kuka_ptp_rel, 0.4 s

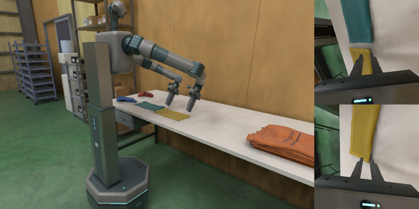R joints 56 51 -83 81 -92 97 -60, 457 -415 855, -55 -1 -83, 83 0 -55, 27. L joints 68 -15 -107 47 112 -83 -31, 456 -177 855, -55 0 -84, 84 0 -55, 27. Torso joints 855. Base. Camera -738 -1289 1356, 66 69 -30, 72 -69 -1

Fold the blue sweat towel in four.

R: PTP_REL {A1 0.01, A2 5.73, A3 1.57, A4 11.14, A5 -4.31, A6 -5.71, A7 5.07}
R: GRIP(30.3)
L: PTP_REL {A1 5.61, A2 2.68, A3 -3.01, A4 14.15, A5 -4.78, A6 7.79, A7 11.13}
L: GRIP(30.0)
